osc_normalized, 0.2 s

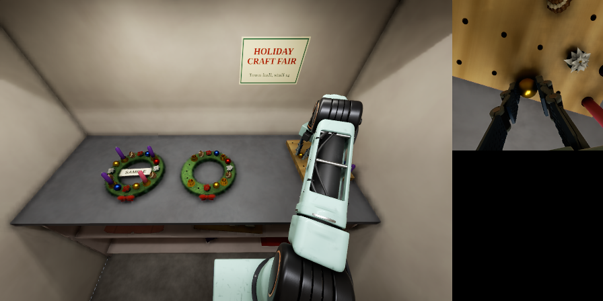R 621 -284 58, 0 0 -100, -80 -59 0, 30. Base. Camera 1 134 726, 70 0 -72, -1 -100 0

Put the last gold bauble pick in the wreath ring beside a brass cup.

[0.001, 0.019, 0.156, 0.000, 0.000, 0.000, 0.67, 0.000, 0.000, 0.000]
